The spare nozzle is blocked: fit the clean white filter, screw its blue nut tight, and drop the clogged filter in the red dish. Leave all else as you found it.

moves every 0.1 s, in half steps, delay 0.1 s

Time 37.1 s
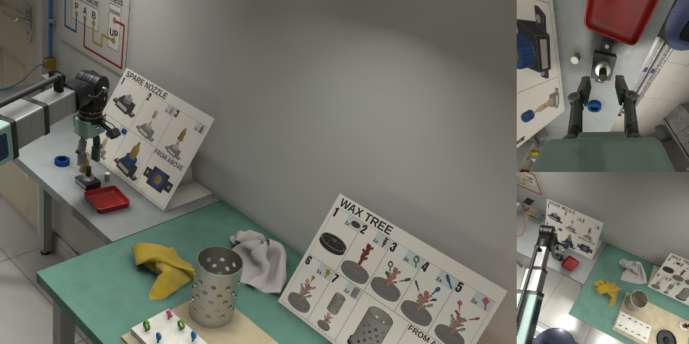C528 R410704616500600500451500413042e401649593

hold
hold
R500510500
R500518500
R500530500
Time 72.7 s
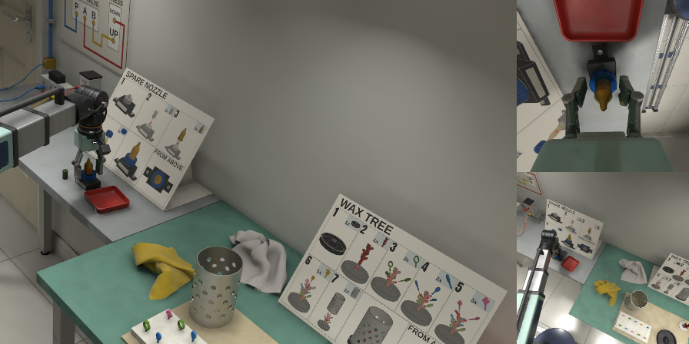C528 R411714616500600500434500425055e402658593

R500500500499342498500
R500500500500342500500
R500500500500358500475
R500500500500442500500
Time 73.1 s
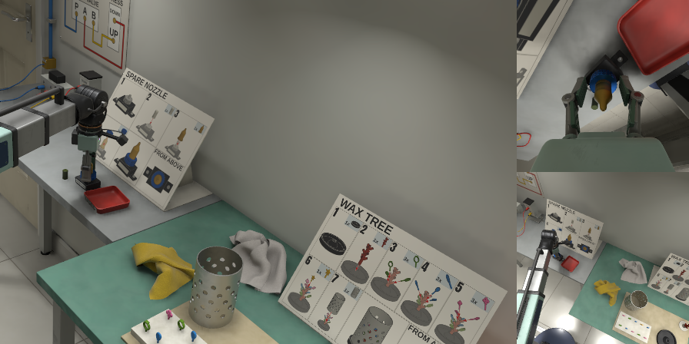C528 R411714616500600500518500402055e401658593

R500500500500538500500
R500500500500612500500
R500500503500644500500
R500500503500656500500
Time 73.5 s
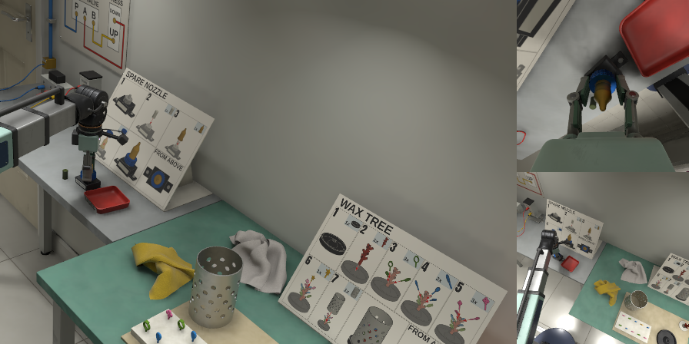C528 R411714616500600500501500400044e401658593

R500500503500658500500
R500500503502658499500
R500500503502658499500
R500500503502658499500
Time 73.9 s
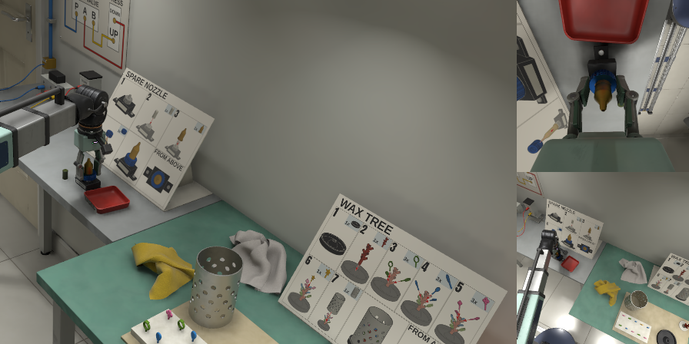C528 R411714616500600500423500436044e402658593

R500500503502658499500
R500500503502658499500
R500500503502658499500
R500500503500658500500
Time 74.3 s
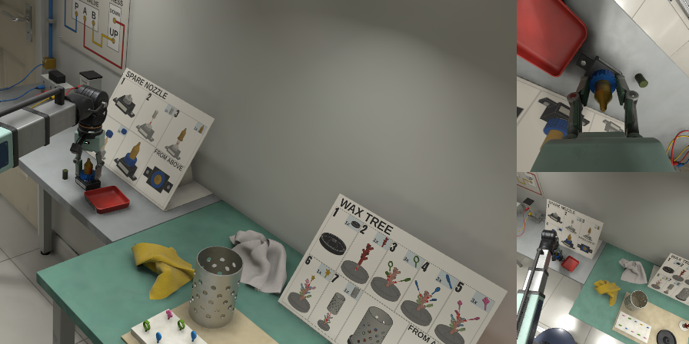C528 R411714616500600500402500521044e402658593

R500500503500658500500
R500500503500658500500
R501500502500658500500
R501500502500658500500
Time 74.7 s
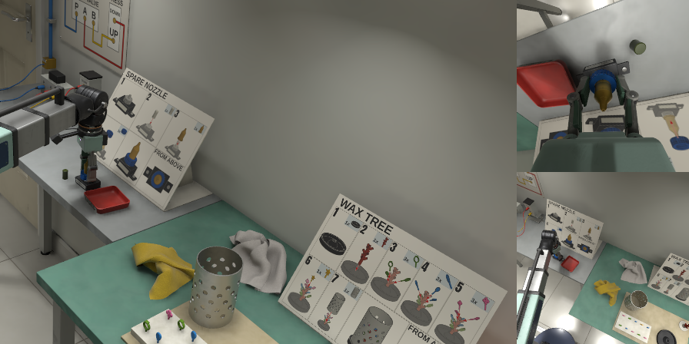C528 R410715616500600500455500589044e402658593

R501500502500658500500
R501500502500660500500
R501500502500660500500
R501500502500658500500
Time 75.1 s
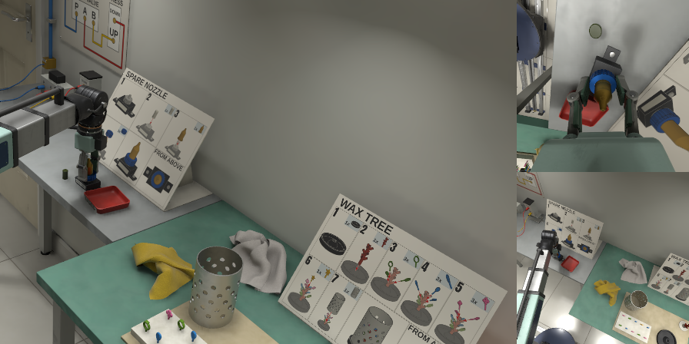C528 R410715616500600501542500591044e401658593

R501500502500658500500
R501500502500658500500
R501500502500650500500
R501500502500608500500
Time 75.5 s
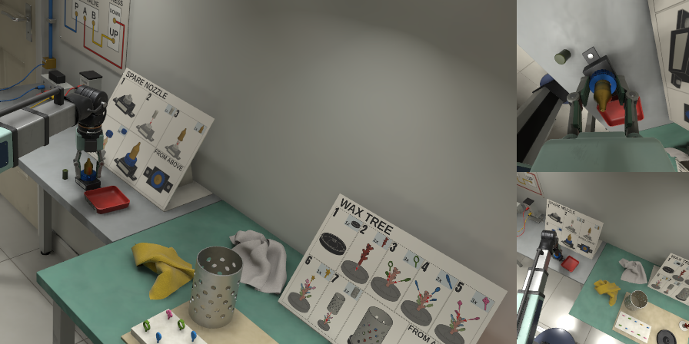C528 R411715616500600500597500524044e401658593

R501500502500560500500
hold
hold
hold
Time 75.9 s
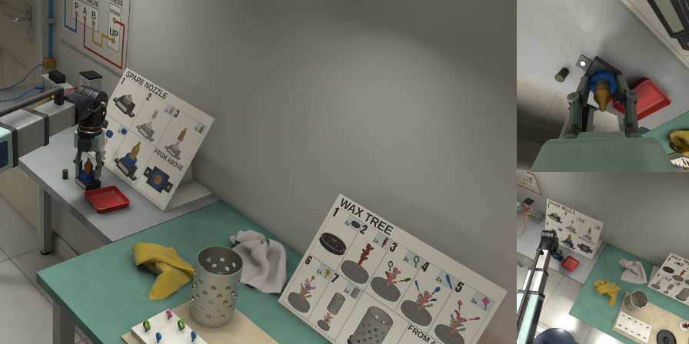C528 R411715616500600500599500487044e401658593

hold
R500500500500450500511
R500500500500400500500
R500500500498360501500
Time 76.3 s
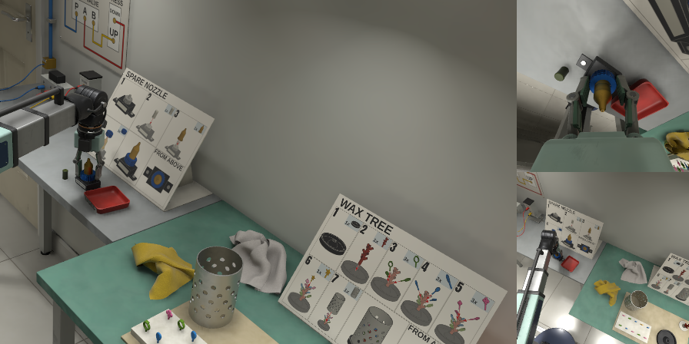C528 R411715616500600500600500499051e401658593

R500500500498346501500
R500500500498344501500
R500500500500342500500
R500500500500342500500
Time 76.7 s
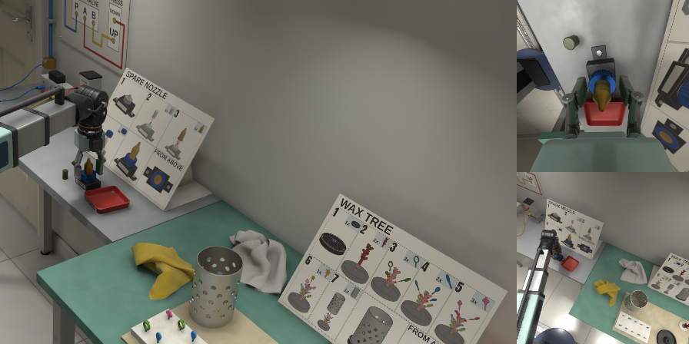C528 R411715616500600500566500575055e401658593

R500500500500342500500
R500500500500342500500
R500500500500342500500
R500500500500342500500
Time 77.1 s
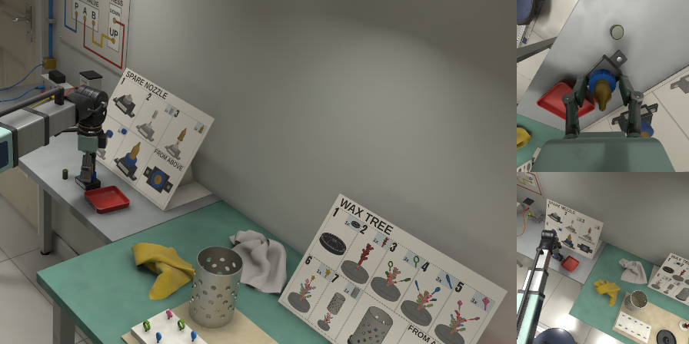C528 R411715616500600500482500598055e401658593

R500500500500342500500
R500500500500342500500
R500500500500342500500
R500500500500342500500
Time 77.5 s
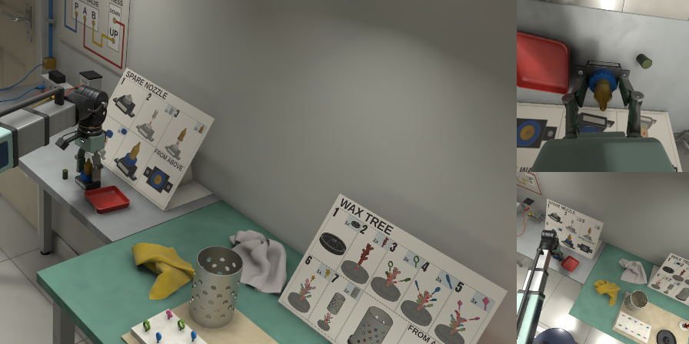C528 R411715616500600500412500547055e401658593

R500500500500342500500
R500500500500342500500
R500500500499342498500
R500500500499342498500
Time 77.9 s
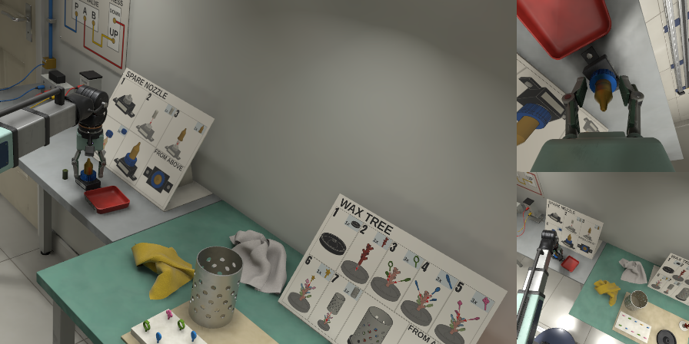C528 R411715616500600500408500461055e402658593

R500500500500342500500
R500500500500342500500
R500500500500342500500
R500500500500342500500
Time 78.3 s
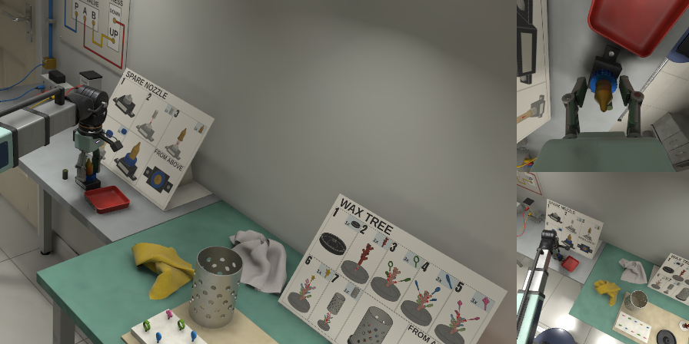C528 R411715616500600500473500404055e402658593

R500500500500358500475
R500500500500442500500
R500500500500536500500
R498500501500610500500
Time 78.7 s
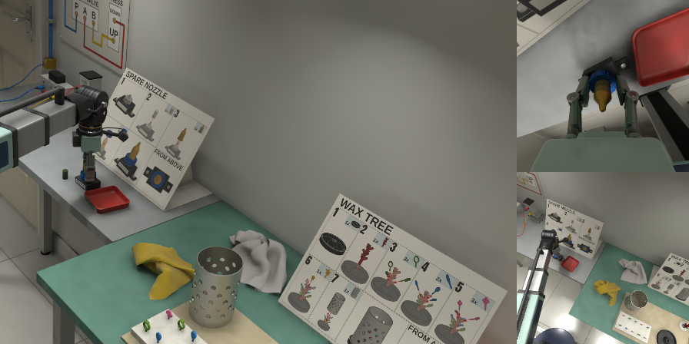C528 R411715616500600500535500406044e402658593

R498500501500642500500
R498500501500654500500
R500500503500656500500
R500500503500656500500
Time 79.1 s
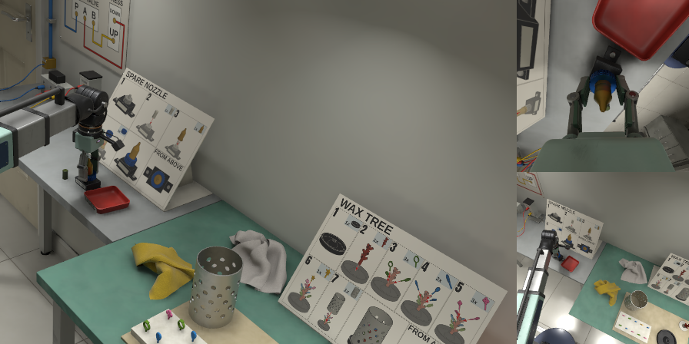C528 R411715616500600500460500409044e402658593

R500500503500656500500
R500500503500656500500
R500500503500656500500
R500500503500656500500
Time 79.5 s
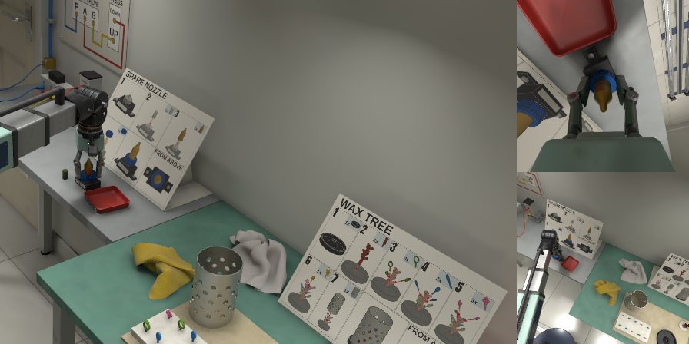C528 R411715616500600500404500473044e402658593

R500500503500658500500
R500500503500658500500
R500500503500656500500
R500500503500656500500
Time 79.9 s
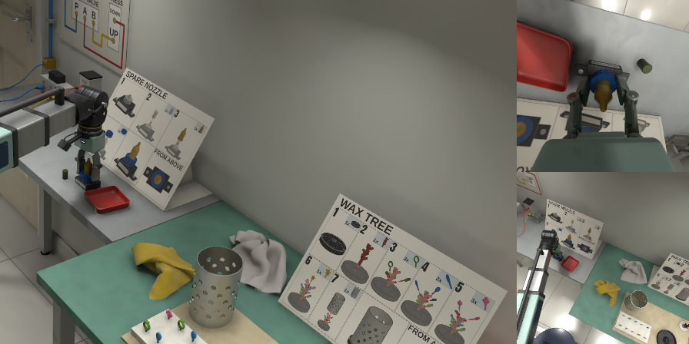C528 R410715616500600500419500558044e402658593

R501500502500654500500
R501500502500650500500
R501500502500640500500
R501500502500628500500
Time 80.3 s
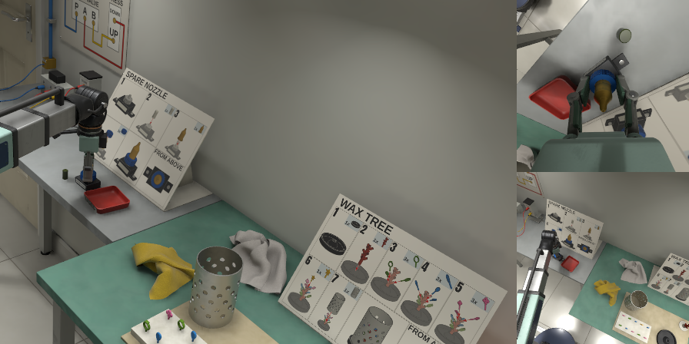C528 R411715616500600500490500599044e401658593

R501500502499614498500
R500500503500596500500
R500500503500582500500
R500500503502564499500
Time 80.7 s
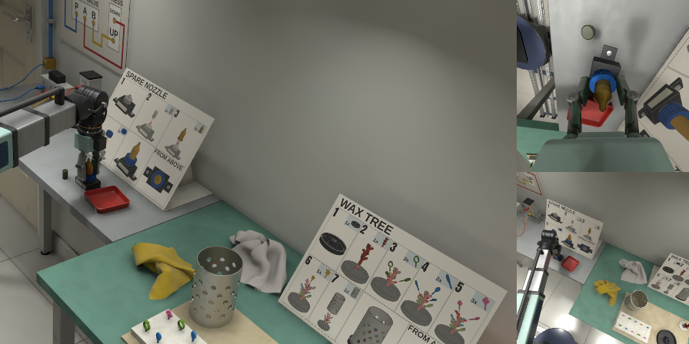C528 R411715616500600499549501587045e401658593

R501500502502548499500
R501500502502530499500
hold
hold
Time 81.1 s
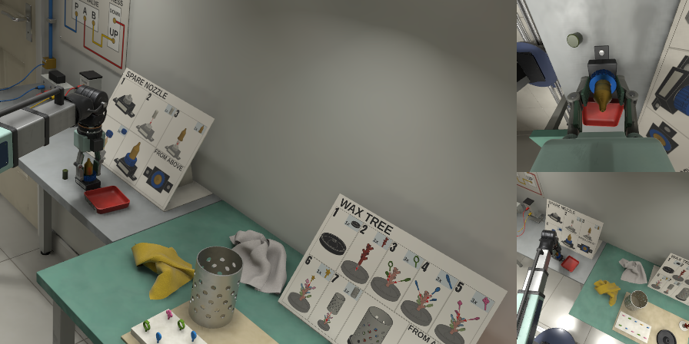C528 R410715616500600500569500573043e401658593

hold
hold
R501500502500506500514
hold
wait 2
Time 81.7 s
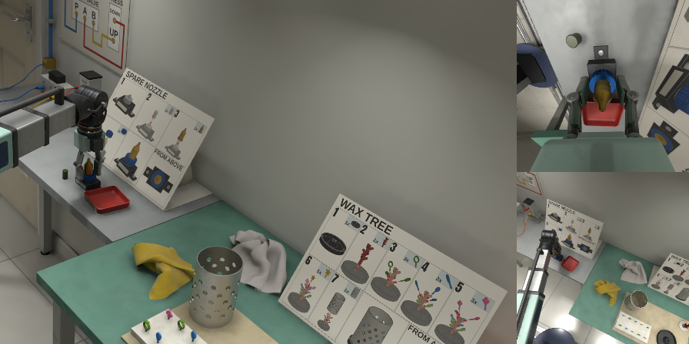C528 R411715616500600500570500572052e401658593

R499496498
R499486498
R500468500500496500500
R500446500500486500500
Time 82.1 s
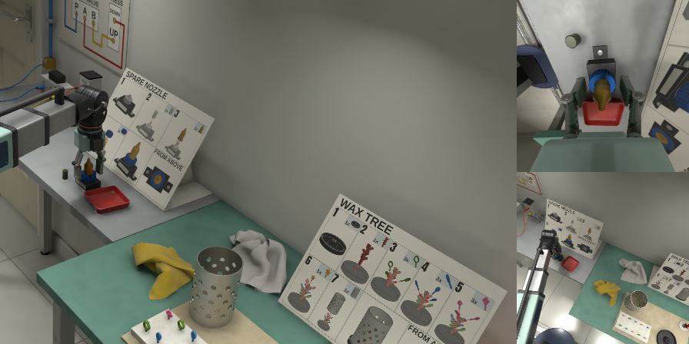C528 R411714616500600500571500571057e401657593

R494434502500476500500
R484434502500470500500
R463450508500468500500
R439474516500468500500
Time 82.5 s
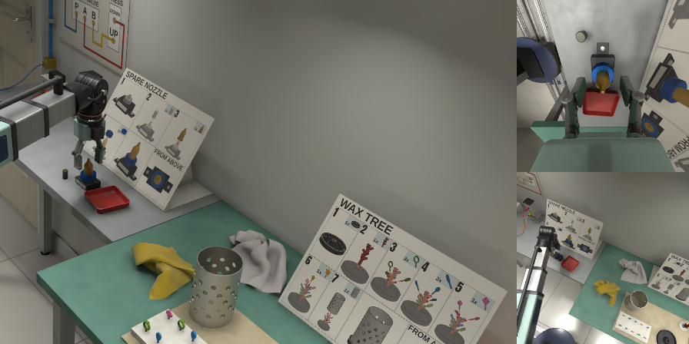C528 R410705616500600500563500578057e401649593

R425504520500468500479
R420532520500470500500
R434550515500470500500
R453554511500470500500
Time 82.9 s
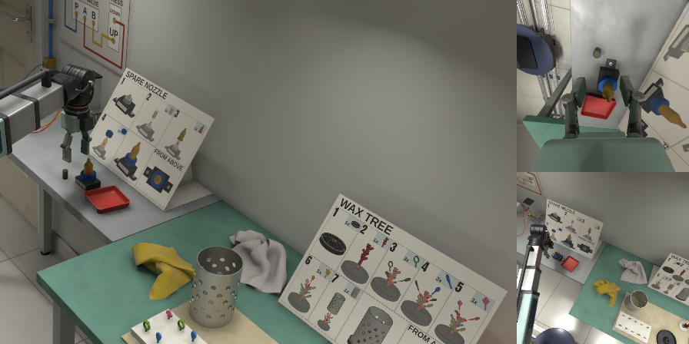C528 R399703619500600500548500588054e391648595

R474548505500474500500
R488534504
R497522502501492502500
hold
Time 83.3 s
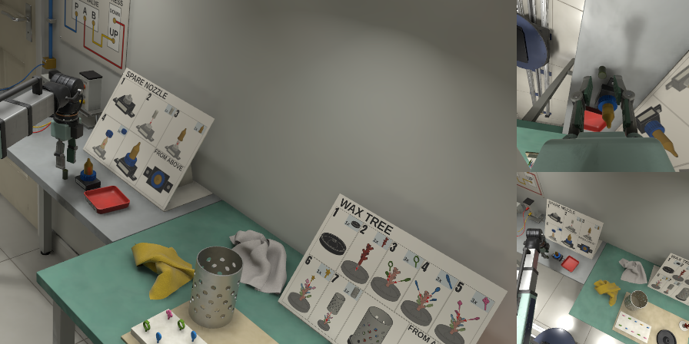C528 R393711621501600500534500594036e386655596

R500504500
hold
hold
R500508500
R499518498
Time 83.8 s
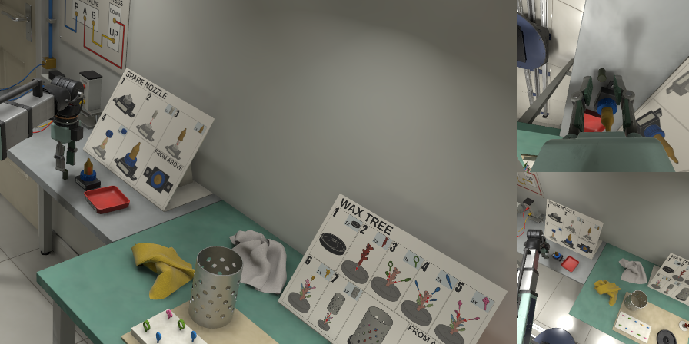C528 R393713621500600500533500594036e386656596

R497532500
R497538500
R497534500
R499526498
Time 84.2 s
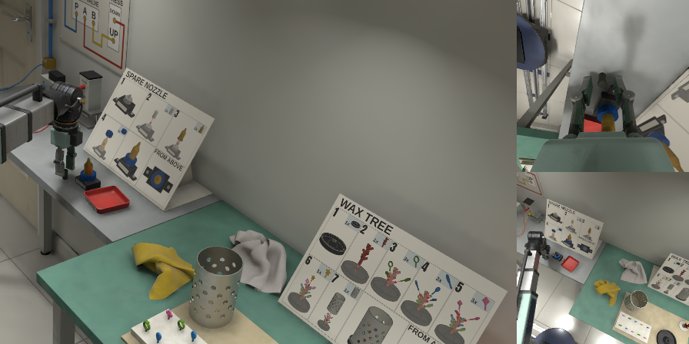C528 R392718621500600500533500594036e386660596

hold
hold
hold
R500500500500500500471
hold
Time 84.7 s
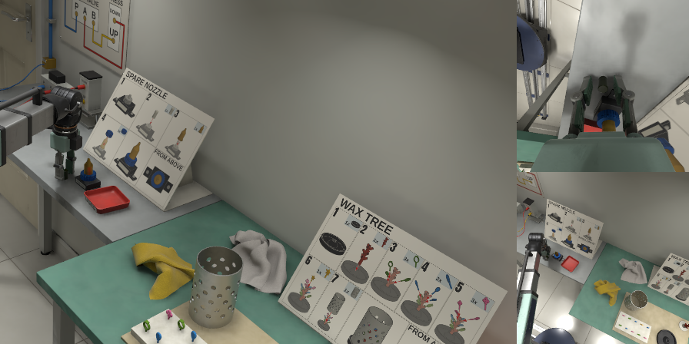C528 R392720620500600501533500594036e386662596

hold
hold
hold
hold
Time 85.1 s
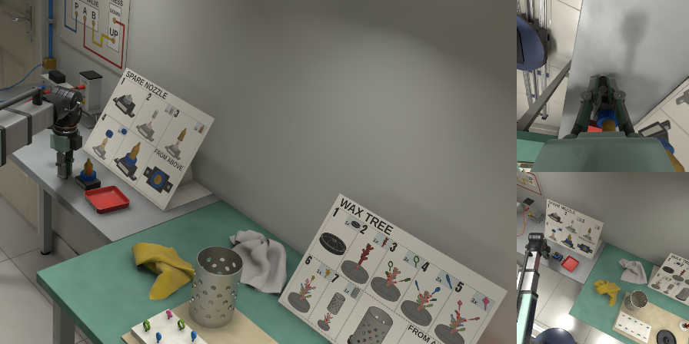C528 R392720620500600501533500594014e386662596

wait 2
R500490500
R500478500
R502454499
R506432495
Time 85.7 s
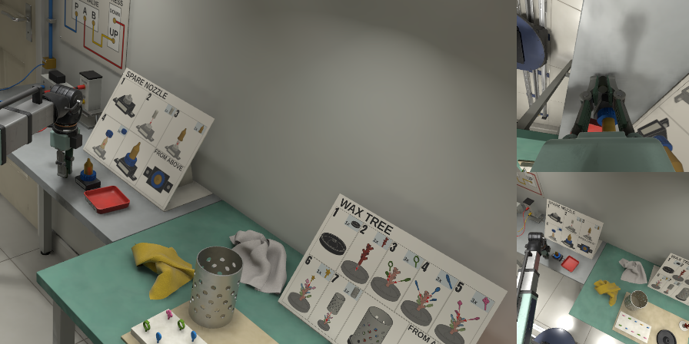C528 R392718620500600500533500594014e386661596

R524412485
R541406471
R566410455
R583422444
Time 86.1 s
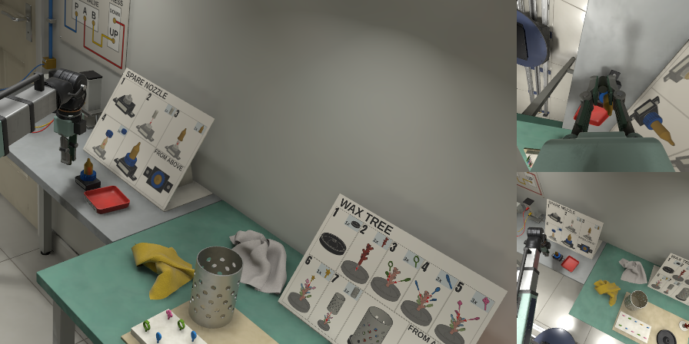C528 R396704618500600501533499594014e388650594

R596446435
R601472431
R602504430
R599530432
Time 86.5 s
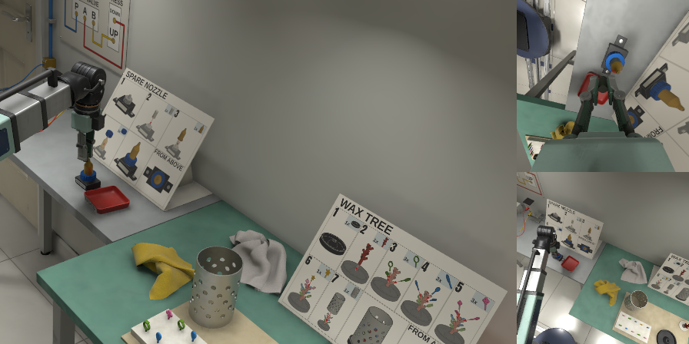C528 R412695607499600501533499594014e401642585

R590554440
R575570450
R553570465499500498500
R533562477
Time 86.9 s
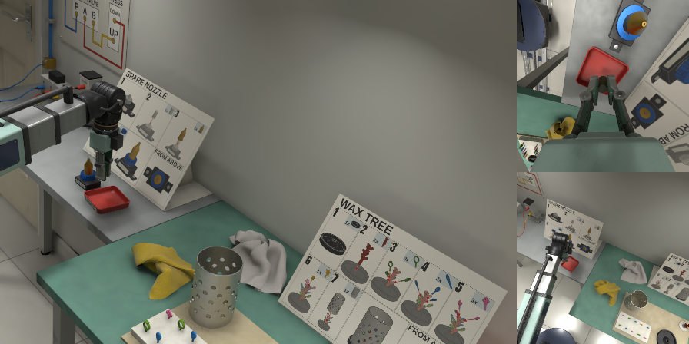C528 R426704598499600501533500594014e413648576

R514544489
R506528495
R502516499
hold
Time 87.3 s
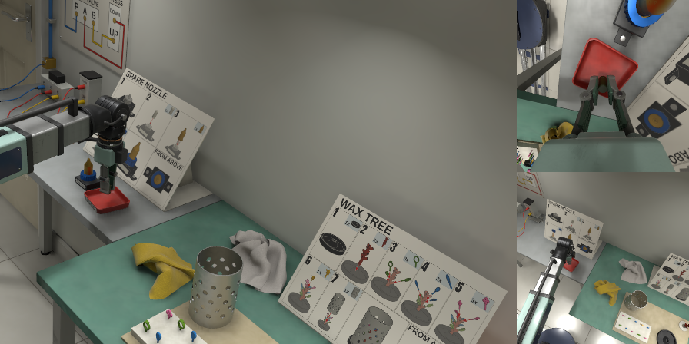C528 R429711596500600500533500594014e416655574

hold
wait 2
R500508500
R500518500
R500528500
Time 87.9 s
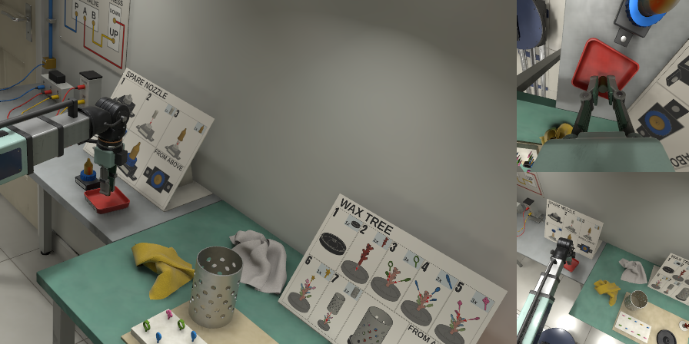C528 R429713596500600500533500594014e416656574

R500532500
R500530500
R500524500
R500514500
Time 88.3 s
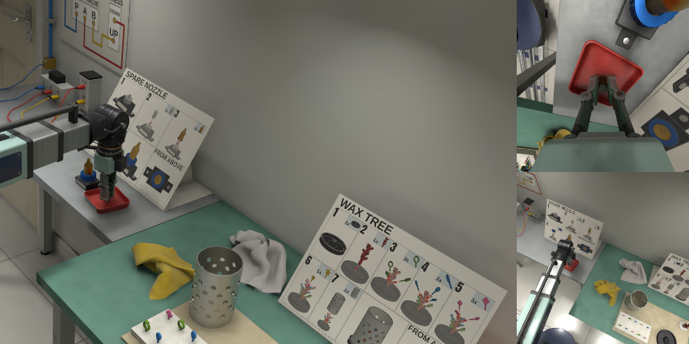C528 R429718596500600500533500594014e416660574

hold
hold
hold
R500500500500500500522
hold
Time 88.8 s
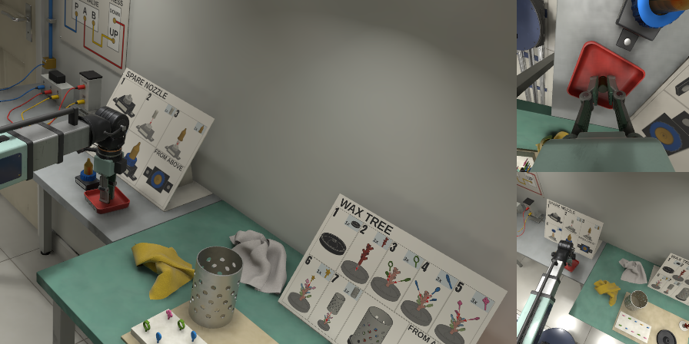C528 R429719596500600500533500594014e416661574

hold
hold
R500498500
R500488500
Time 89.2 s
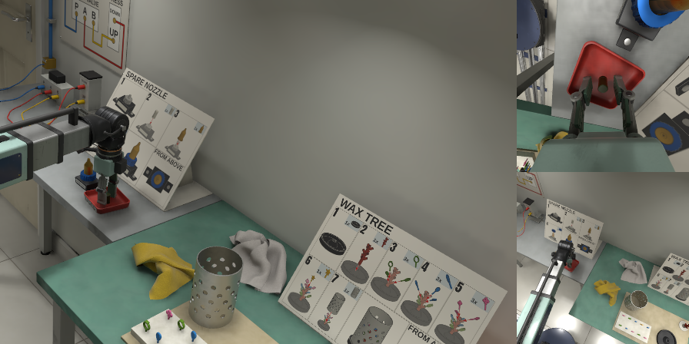C528 R429719596500600500533500594036e416661574

R500472500
R500446500
R500422500
R500400500
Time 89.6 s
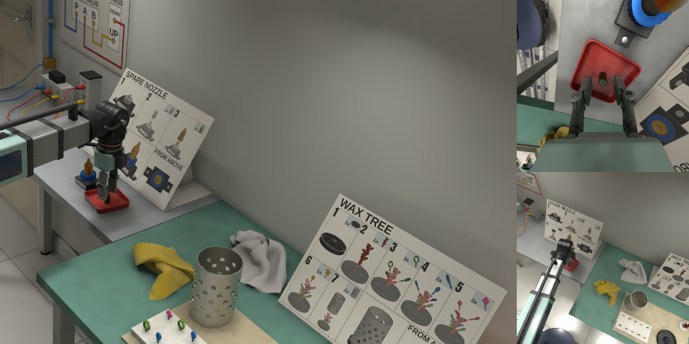C528 R429713596500600500533500594036e416658574

R500388500
R500396500
R500416500
R500448500
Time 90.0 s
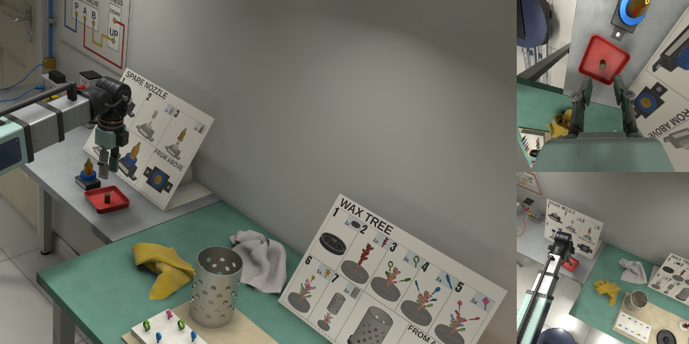C528 R429696596500600500533500594036e416644574

hold
R500492500
hold
hold
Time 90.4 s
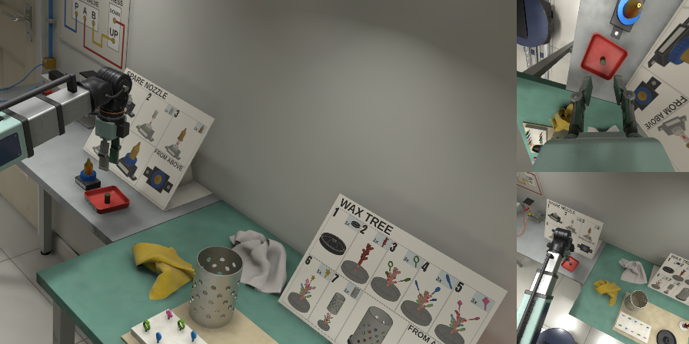C528 R429691596500600500533500594036e416638574

hold
hold
hold
hold
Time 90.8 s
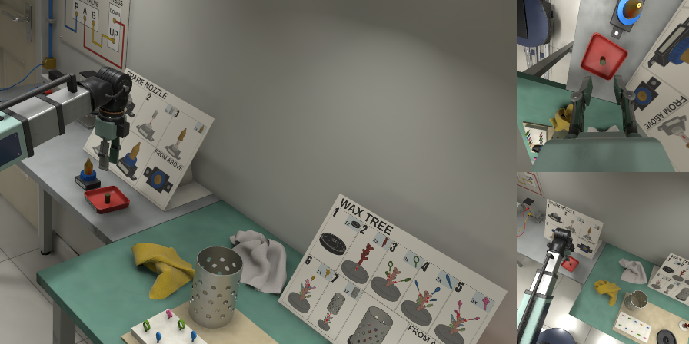C528 R429691596500600500533500594036e416638574

hold
hold
hold
hold
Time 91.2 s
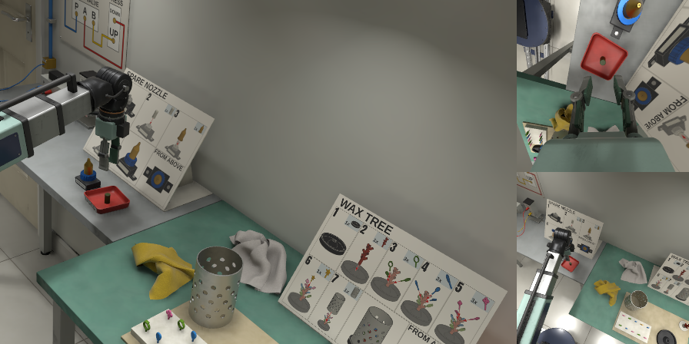C528 R429691596500600500533500594036e416638574

done
